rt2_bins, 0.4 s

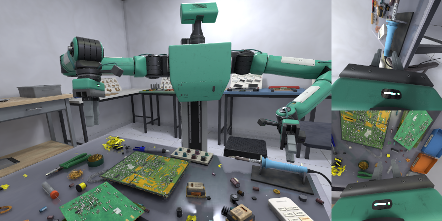R 566 -402 206, 17 1 -99, 99 1 17, 26. L 543 215 60, 81 -47 -35, -30 18 -94, 31. Base. Camera 1044 -173 333, -98 -2 -21, -1 100 -5

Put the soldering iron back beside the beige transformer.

0 128 128 128 128 128 128 195 147 121 116 115 104 127 183 128 128 128
